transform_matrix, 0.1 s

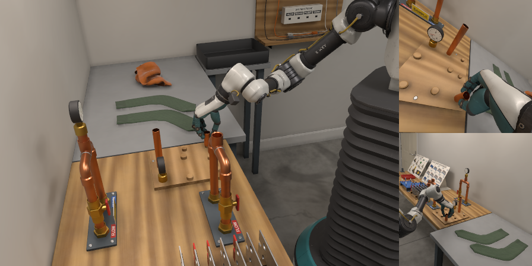R 435 -487 863, 0 0 -100, 63 -78 0, 15, tips 15 31 124, 21 61 125, 4 61 125, -13 55 122, -28 57 110. Base. Camera 1144 163 1447, -62 -60 -52, -68 74 -4
matrix: 0.775 0.632 -0.003 0.435 0.632 -0.775 -0.002 -0.487 -0.004 0.000 -1.000 0.863; gripper: 0.015; thumb: 0.015 0.031 0.124; index: 0.021 0.061 0.125; middle: 0.004 0.061 0.125; ring: -0.013 0.055 0.122; little: -0.028 0.057 0.110
base: 0.000 0.000 0.000

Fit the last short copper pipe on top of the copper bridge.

matrix: 0.775 0.632 -0.003 0.435 0.632 -0.775 -0.002 -0.487 -0.003 0.000 -1.000 0.878; gripper: 0.001; thumb: 0.016 0.039 0.122; index: 0.020 0.054 0.123; middle: 0.004 0.059 0.124; little: -0.027 0.058 0.110
